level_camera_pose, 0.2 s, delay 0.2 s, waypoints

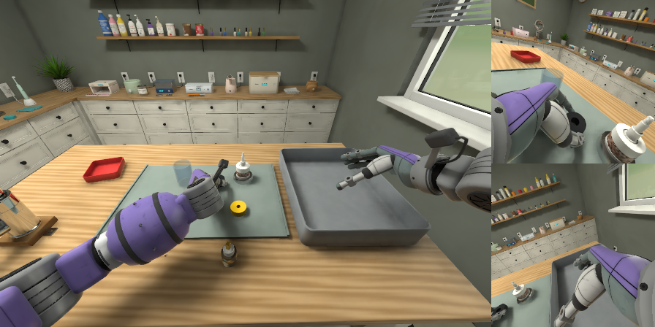R 233 261 339, -67 64 37, 48 0 88, 96, tips 15 -12 123, 21 106 124, 4 106 125, -12 107 122. L -96 397 465, 40 63 66, 86 -1 -51, 26, tips 15 -17 124, 15 -72 125, 7 -44 68, -10 -40 60. Base. Head 1 35. Camera 436, 0 58 81, 100 0 0
R558565335433564537548500588096t500500500i500500500m500500500r500500500 L476599366540563566586499449026t500500500i500500500m500500500r500500500 B500500500 E500500

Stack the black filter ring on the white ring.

L480583372549563560577500437011t501492499i501508499m500500496r500498496
